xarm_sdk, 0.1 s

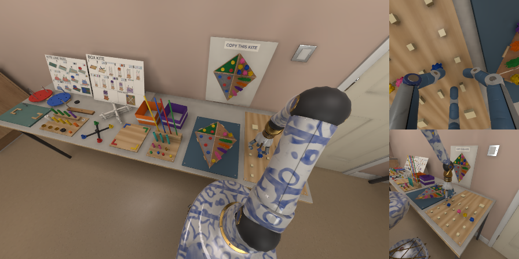R 479 -101 816, 0 1 -100, 78 63 1, 40, tips 0 -28 146, 24 14 146, -24 14 146. Base. Camera 11 169 1520, 58 15 -80, 25 -97 0
arm.set_servo_cartesian([478.6, -100.9, 815.7, 179.5, -0.3, 128.7])
arm.set_gripper_position(237)
arm.move_thumb(0.0, -28.0, 146.2)
arm.move_index(24.3, 13.9, 146.4)
arm.move_middle(-23.9, 13.7, 146.0)
base.move(0.0, 0.0, 0.0)

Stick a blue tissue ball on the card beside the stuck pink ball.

arm.set_servo_cartesian([463.7, -130.7, 811.5, 179.9, -0.3, 128.6])
arm.set_gripper_position(239)
arm.move_thumb(0.0, -27.4, 146.2)
arm.move_index(24.3, 14.0, 146.3)
arm.move_middle(-23.9, 13.9, 146.0)
base.move(0.1, 0.2, 0.0)
